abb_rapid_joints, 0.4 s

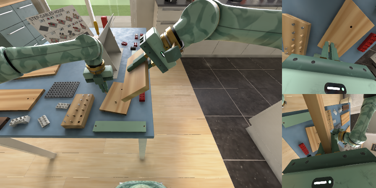R joints 117 36 -94 110 -73 51 53, 469 24 268, 0 77 -64, 1 64 77, 15. L joints 102 36 -94 94 122 -104 99, 544 178 94, -1 0 -100, 16 -99 0, 6. Torso joints 233. Base. Head 0 50. Camera 190 0 482, 64 0 -77, 0 -100 0
T_ROB_R: MoveAbsJ [116.6,36.4,-93.6,110.2,-72.6,50.5,52.7], vmax, fine, tool0;
T_ROB_R: g_MoveTo 14.6;
T_ROB_L: MoveAbsJ [102.2,36.5,-94.3,93.9,122.3,-103.7,99.2], vmax, fine, tool0;
T_ROB_L: g_MoveTo 6.0;
Set_torso [232.9];
Set_base [0.0,0.0,0.0];
Set_head [-0.1,50.1];

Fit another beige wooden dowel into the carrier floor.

T_ROB_R: MoveAbsJ [116.6,36.4,-93.5,110.2,-72.5,50.5,52.7], vmax, fine, tool0;
T_ROB_R: g_MoveTo 0.0;
T_ROB_L: MoveAbsJ [99.9,19.8,-93.5,69.8,120.5,-102.3,96.4], vmax, fine, tool0;
T_ROB_L: g_MoveTo 0.0;
